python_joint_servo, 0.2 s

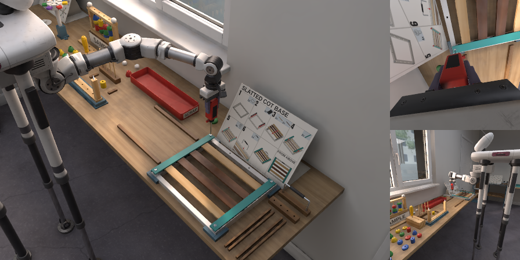R joints 7 96 98 60 81 86 24, 767 -398 215, 1 -1 -100, -100 1 -1, 42. Torso joints 659. Base. Camera -177 -1327 1310, 49 54 -68, 74 -67 0
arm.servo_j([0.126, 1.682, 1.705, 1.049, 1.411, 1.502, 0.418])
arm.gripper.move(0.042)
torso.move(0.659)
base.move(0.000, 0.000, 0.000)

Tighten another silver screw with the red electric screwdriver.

arm.servo_j([0.126, 1.672, 1.705, 1.043, 1.410, 1.495, 0.425])
arm.gripper.move(0.032)
